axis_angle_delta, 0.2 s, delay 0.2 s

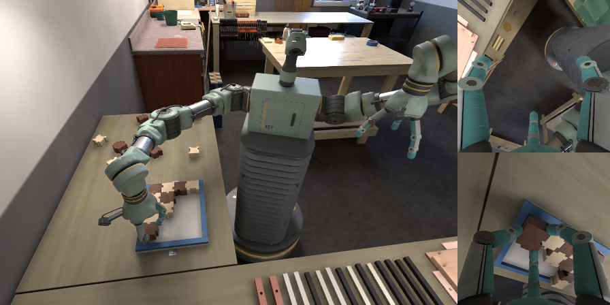R 640 -355 66, -1 0 -100, -94 -34 1, 47, tips 0 -29 146, 27 16 146, -28 16 146. L 317 311 291, 0 0 -100, 0 -100 0, 142, tips 0 82 147, 71 -41 147, -71 -41 147. Base. Camera 982 -50 703, -75 -14 -64, -21 98 3

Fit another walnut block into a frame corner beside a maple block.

right position: 0.0 0.0 -0.4; gripper: 3.2; thumb: 0.0 0.9 -0.4; index: -1.6 -0.7 -0.5; middle: 1.6 -0.6 -0.6
left position: 0.0 0.0 0.0; rotation: 0.04 1.00 -0.03 0.1
base: 0.0 0.0 0.0
